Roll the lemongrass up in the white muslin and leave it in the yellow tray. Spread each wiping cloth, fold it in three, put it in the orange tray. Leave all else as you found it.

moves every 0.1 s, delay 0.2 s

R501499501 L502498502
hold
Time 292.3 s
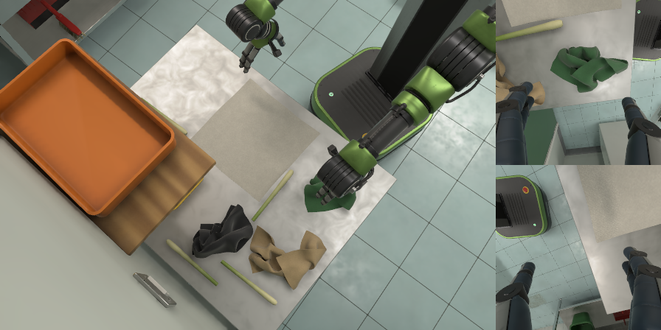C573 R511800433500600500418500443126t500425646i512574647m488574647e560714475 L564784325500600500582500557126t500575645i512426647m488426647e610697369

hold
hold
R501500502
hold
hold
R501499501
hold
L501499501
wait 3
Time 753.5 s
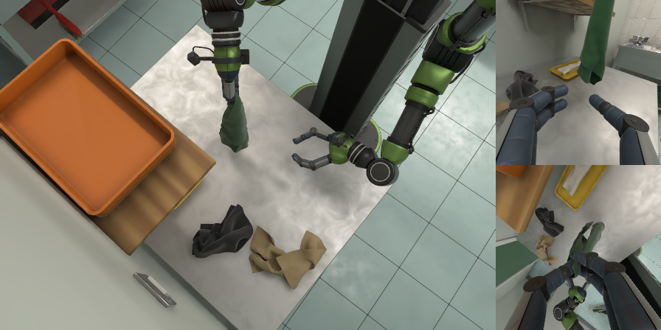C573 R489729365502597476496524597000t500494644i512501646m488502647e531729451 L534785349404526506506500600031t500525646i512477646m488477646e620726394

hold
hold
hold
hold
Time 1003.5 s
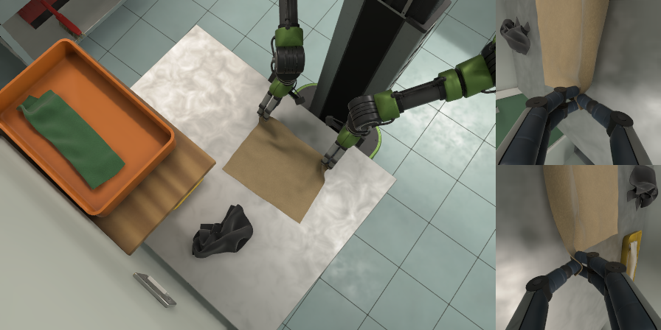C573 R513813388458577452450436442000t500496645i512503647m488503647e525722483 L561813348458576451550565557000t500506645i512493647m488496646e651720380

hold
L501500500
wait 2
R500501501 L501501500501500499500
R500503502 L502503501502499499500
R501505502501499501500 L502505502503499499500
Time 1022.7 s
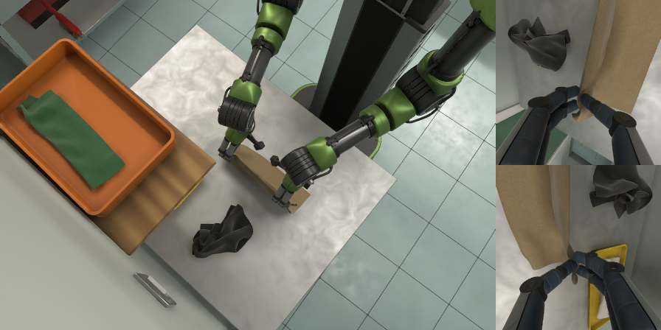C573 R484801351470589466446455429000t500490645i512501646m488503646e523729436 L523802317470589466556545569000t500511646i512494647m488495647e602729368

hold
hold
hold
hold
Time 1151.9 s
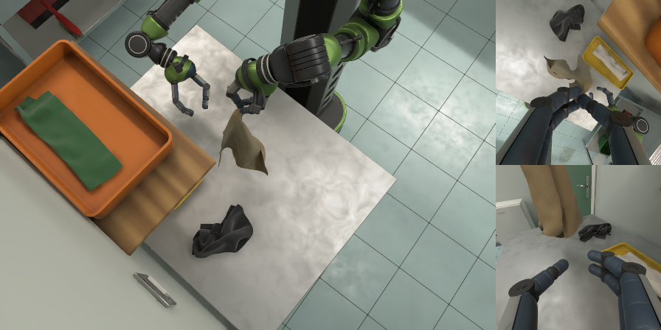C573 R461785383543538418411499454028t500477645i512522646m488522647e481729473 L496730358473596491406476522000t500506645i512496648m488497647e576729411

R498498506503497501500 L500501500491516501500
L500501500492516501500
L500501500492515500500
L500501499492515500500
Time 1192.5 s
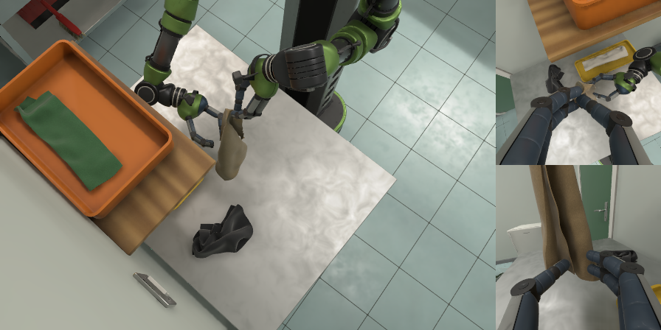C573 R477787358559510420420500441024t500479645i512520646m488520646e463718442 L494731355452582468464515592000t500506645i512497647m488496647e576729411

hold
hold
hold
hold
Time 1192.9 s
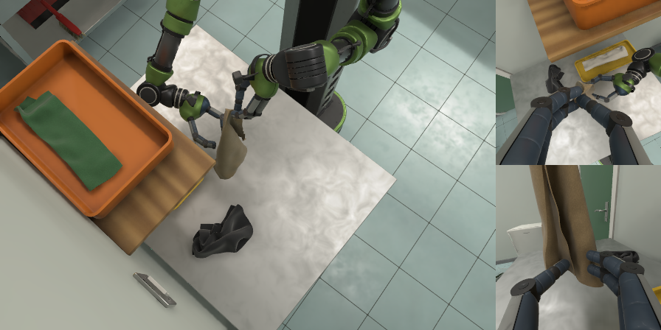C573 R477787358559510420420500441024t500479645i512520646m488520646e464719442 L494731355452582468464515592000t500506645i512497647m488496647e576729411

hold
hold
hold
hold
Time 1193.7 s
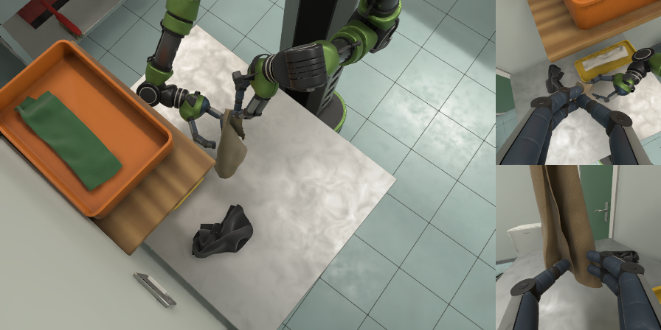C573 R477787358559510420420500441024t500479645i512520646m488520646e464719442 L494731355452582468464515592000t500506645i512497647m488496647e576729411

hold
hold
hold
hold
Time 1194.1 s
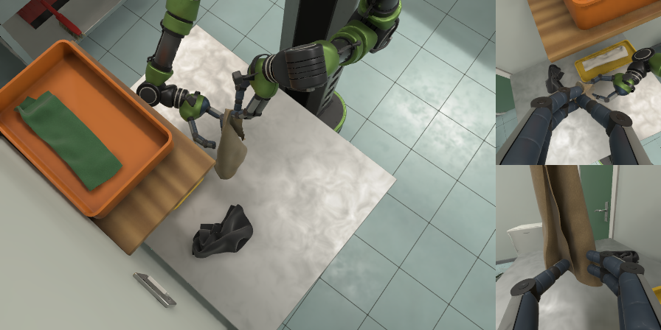C573 R477787358559510420420500441024t500479645i512520646m488520646e464719442 L494731355452582468464515592000t500506645i512497647m488496647e576729411

hold
hold
hold
hold
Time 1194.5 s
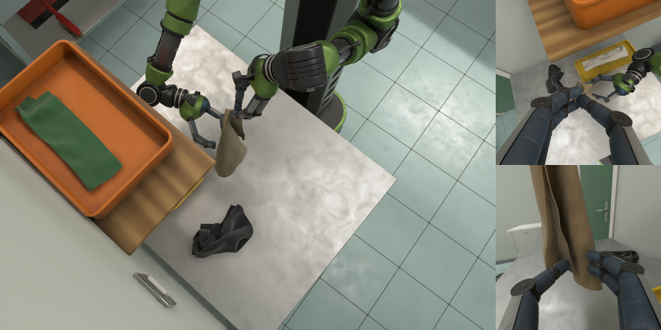C573 R477787358559510420420500441024t500479645i512520646m488520646e464719442 L494731355452582468464515592000t500506645i512497647m488496647e576729411

hold
hold
hold
hold
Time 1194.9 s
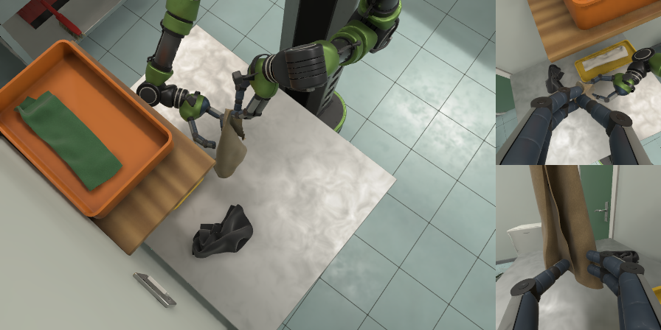C573 R477787358559510420420500441024t500479645i512520646m488520646e464719442 L494731355452582468464515592000t500506645i512497647m488496647e576729411

hold
hold
hold
hold
hold
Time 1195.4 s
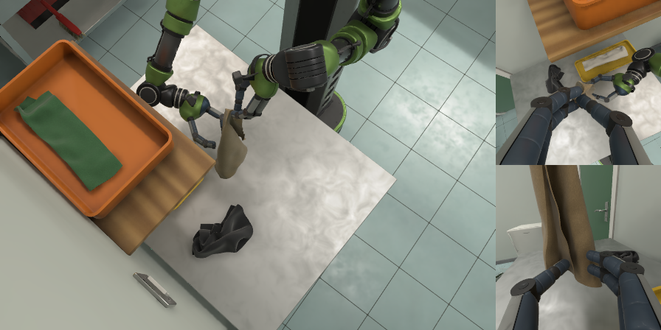C573 R477787358559510420420500441024t500479645i512520646m488520646e464719442 L494731355452582468464515592000t500506645i512497647m488496647e576729411

hold
hold
hold
hold
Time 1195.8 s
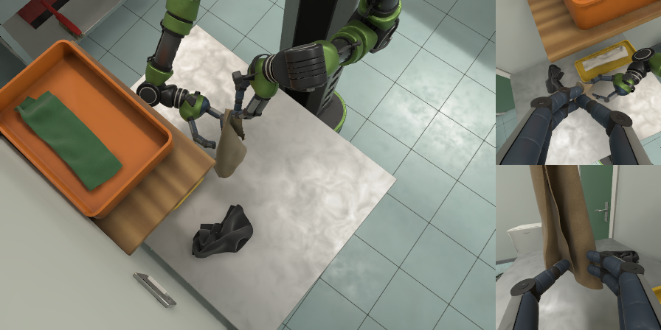C573 R477787358559510420420500441024t500479645i512520646m488520646e464719442 L494731355452582468464515592000t500506645i512497647m488496647e576729411

hold
hold
hold
hold
hold
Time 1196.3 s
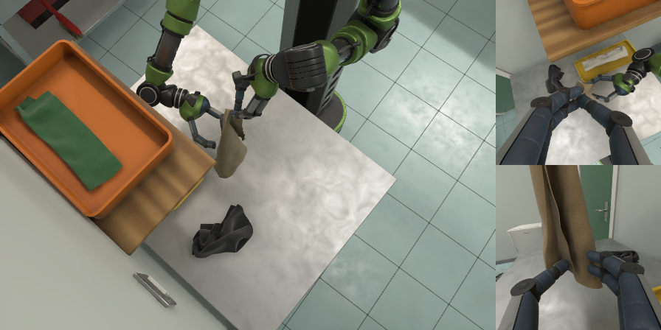C573 R477787358559510420420500441024t500479645i512520646m488520646e464719442 L494731355452582468464515592000t500506645i512497647m488496647e576729411

hold
R501499501497500503500
R501499501495500505500
R502499502491500508500
R502498502488500510500
R502498502486500512500
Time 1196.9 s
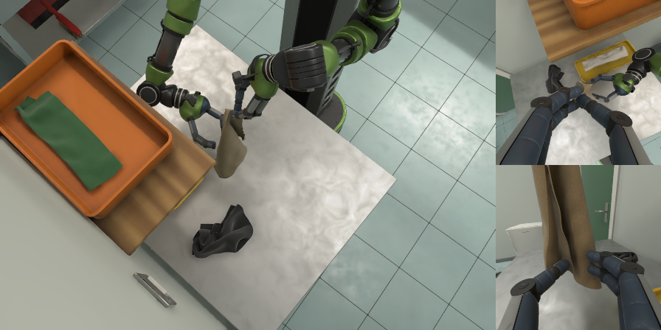C573 R477786358559509420420495441024t500479645i512520646m488520646e465720444 L494731355452582468464515592000t500506645i512497647m488496647e576729411

R501498502485501512500
R501498502485501513500
R501498501485501513500
R501498501485501513500
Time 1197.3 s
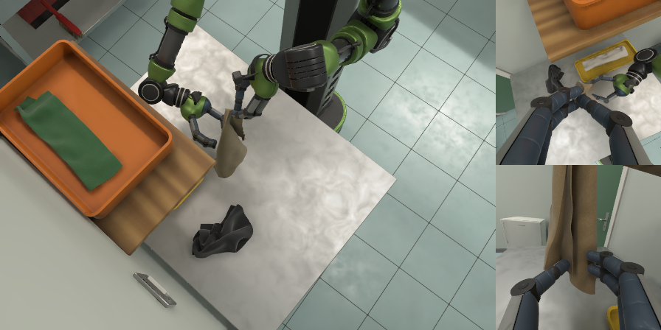C573 R478786358558504418422475443024t500479645i512520646m488520646e468722448 L494731355452582468464515592000t500506645i512497647m488496647e576729411

R501498501485500512500
R501498501488500510500
R501499501491500507500
hold
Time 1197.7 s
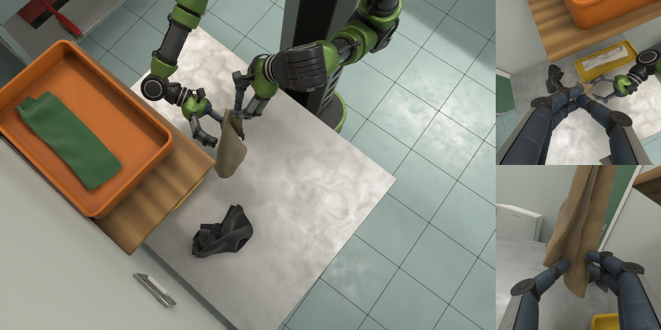C573 R478785358557498418427453450024t500479645i512520646m488520646e470724452 L494731355452582468464515592000t500506645i512497647m488496647e576729411

hold
hold
hold
hold
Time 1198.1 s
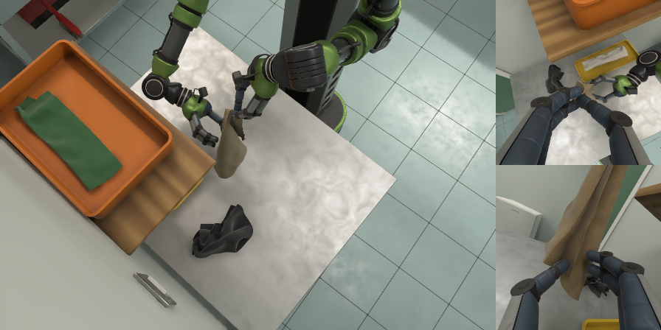C573 R478785358557496418429447453024t500479645i512520646m488520646e471724452 L494731355452582468464515592000t500506645i512497647m488496647e576729411

hold
hold
hold
hold
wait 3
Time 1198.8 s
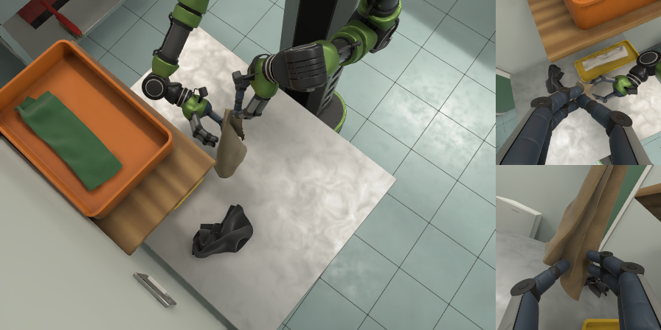C573 R478785358557496418429448453024t500479645i512520646m488520646e471724452 L494731355452582468464515592000t500506645i512497647m488496647e576729411

hold
hold
hold
hold
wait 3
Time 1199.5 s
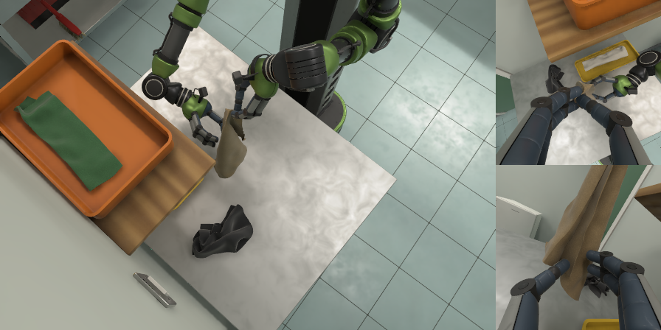C573 R478785358557496418429448453024t500479645i512520646m488520646e471724452 L494731355452582468464515592000t500506645i512497647m488496647e576729411

hold
hold
hold
hold
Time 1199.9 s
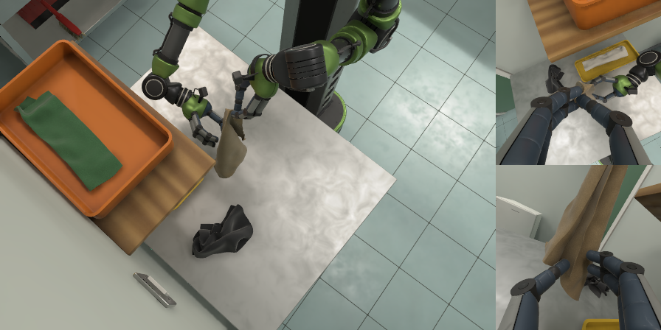C573 R478785358557496418429448453024t500479645i512520646m488520646e471724452 L494731355452582468464515592000t500506645i512497647m488496647e576729411

hold
hold
hold
hold
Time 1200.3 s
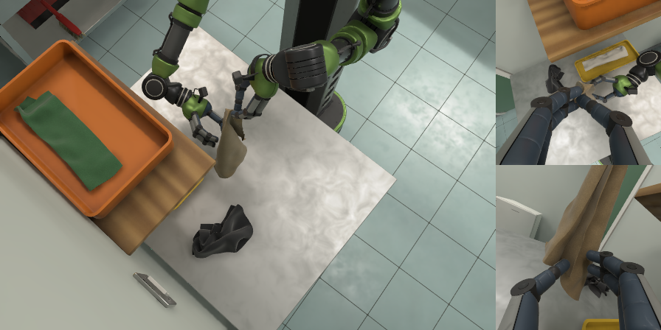C573 R478785358557496418429448453024t500479645i512520646m488520646e471724452 L494731355452582468464515592000t500506645i512497647m488496648e576729411

hold
hold
hold
hold
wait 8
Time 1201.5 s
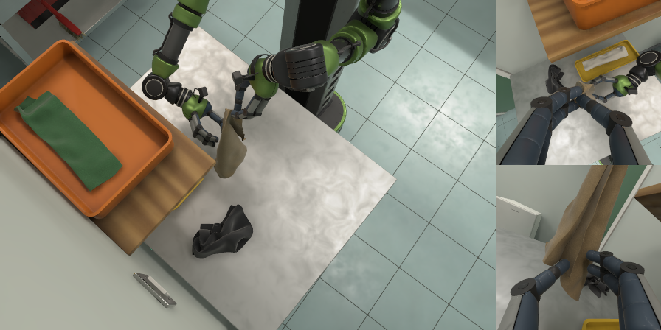C573 R478785358557496418429448453024t500479645i512520646m488520646e471724452 L494731355452582468464515592000t500506645i512497647m488496648e576729411

hold
hold
hold
hold
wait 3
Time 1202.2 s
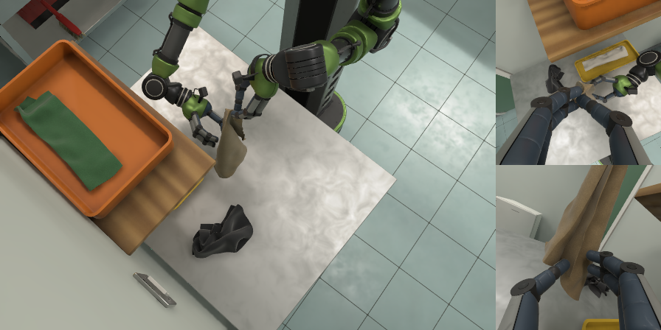C573 R478785358557496418429448453024t500479645i512520646m488520646e471724452 L494731355452582468464515592000t500506645i512497647m488496648e576729411

hold
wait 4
R501501500
R501502499
R502502498
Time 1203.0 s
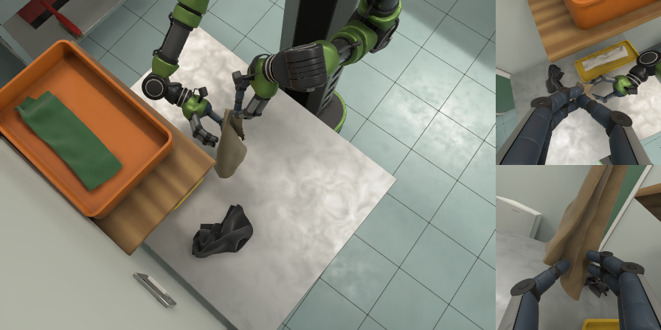C573 R478785358557496418429448453024t500479645i512520646m488520646e471724452 L494731355452582468464515592000t500506645i512497647m488496648e576729411

R504501497
R505500496
R506499496
R506499496
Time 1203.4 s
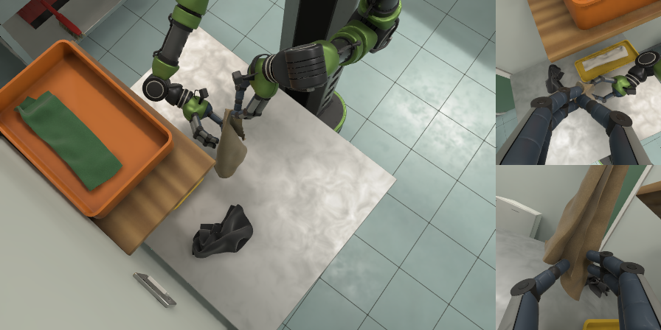C573 R479786357557496418429448453024t500479645i512520646m488520646e470723450 L494731355452582468464515592000t500506645i512497647m488496648e576729411

R505499497
R503499498
R502499499
hold
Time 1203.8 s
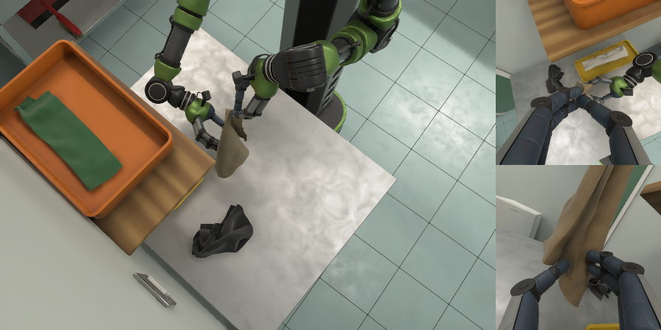C573 R480786355557496418429447453024t500479645i512520646m488520646e470723449 L494731355452582468464515592000t500506645i512497647m488496648e576729411

hold
hold
hold
hold
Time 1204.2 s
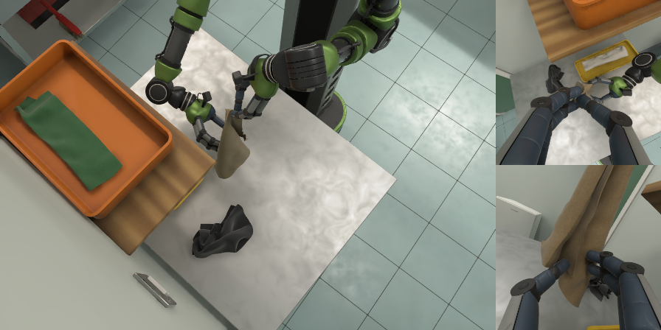C573 R481786355557496418429448453024t500479645i512520646m488520646e471723449 L494731355452582468464515592000t500505645i512497647m488496648e576729411

hold
hold
hold
hold
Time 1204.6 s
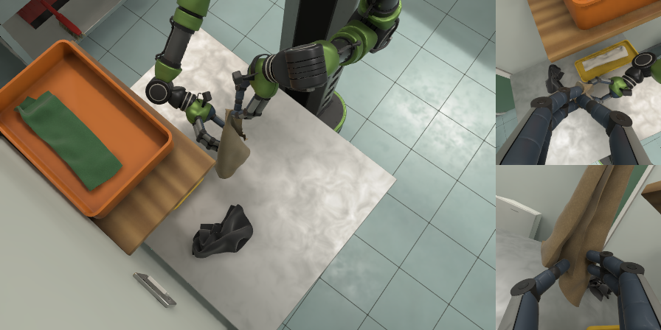C573 R481786355557496418429447453024t500479645i512520646m488520646e471723449 L494731355452582468464515592000t500506645i512497647m488496648e576729411

hold
hold
L501500501499501500500
L500500501497502499500
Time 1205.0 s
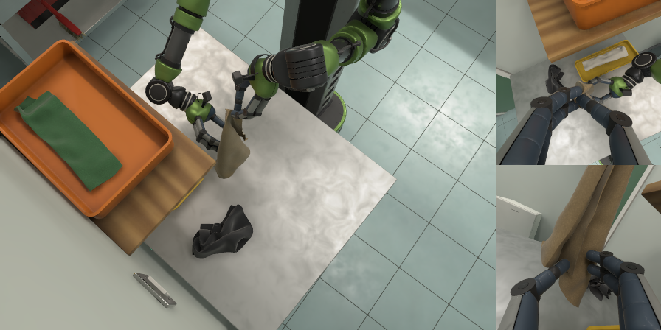C573 R481786355557496418429448453024t500479645i512520646m488520646e471723449 L494731355452582468464515592000t500505645i512497647m488496648e576729411

L500500501496503499500
L500499502494504499500
L500499502494505499500
L500500502493506499500
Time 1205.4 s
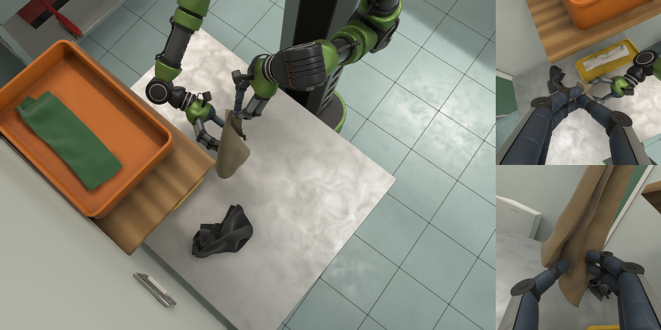C573 R481786355557496418429448453024t500479645i512520646m488520646e471723449 L494731355451581466467519592000t500506645i512497647m488496648e576729411

L500500501494506499500
L500500501494506499500
L500500501494506499500
L500500501493506500500
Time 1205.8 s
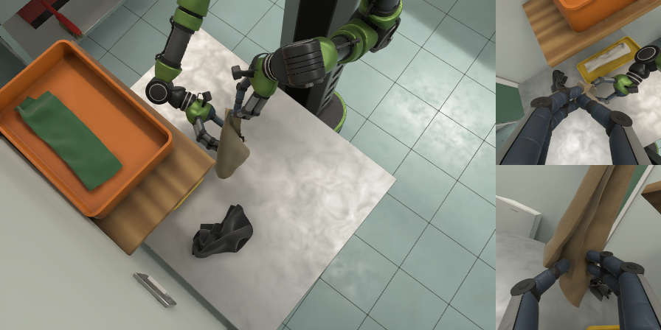C573 R481786355557496418429447453024t500479645i512520646m488520646e471723449 L494731355450579464474526593000t500506645i512497647m488496648e576729411

L501500501493505500500
L501500501493505499500
L500499501493506499500
L500499501494506499500
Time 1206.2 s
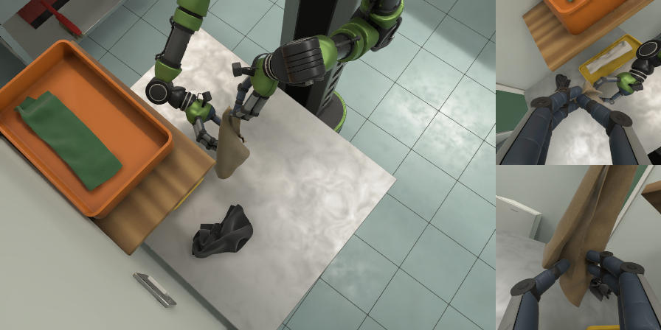C573 R481786355557496418429448453024t500479645i512520646m488520646e471723449 L494731355448576461480534592000t500506645i512497647m488496648e578729412

L500500501495504499500
L500500501496503500500
hold
hold
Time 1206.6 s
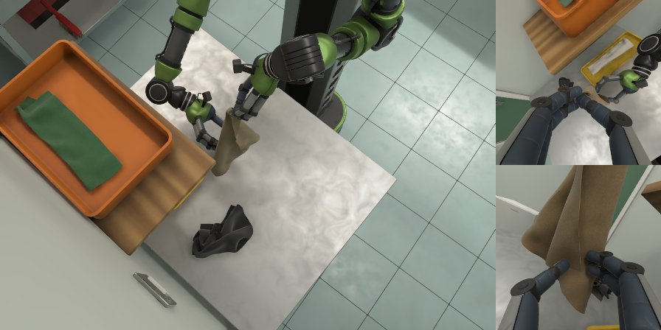C573 R481786355557496418429448453024t500479645i512520646m488520646e471723449 L493731355446574459486540591000t500506645i512497647m488496648e578729412

hold
hold
hold
hold
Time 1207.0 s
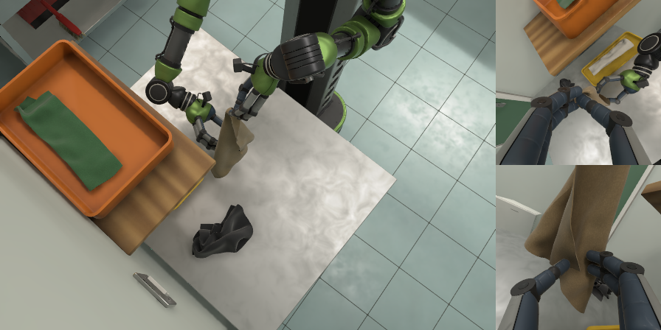C573 R481786355557496418429447453024t500479645i512520646m488520646e471723449 L493731355446573459486541590000t500506645i512497647m488496648e578729413

hold
hold
hold
hold
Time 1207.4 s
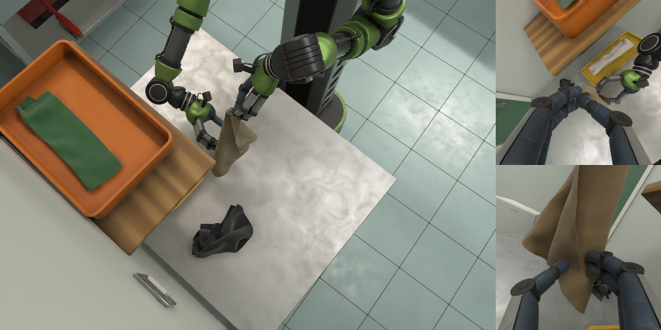C573 R481786355557496418429448453024t500479645i512520646m488520646e471723449 L493731355446573459486541590000t500506645i512497647m488496648e578729413

hold
hold
hold
hold
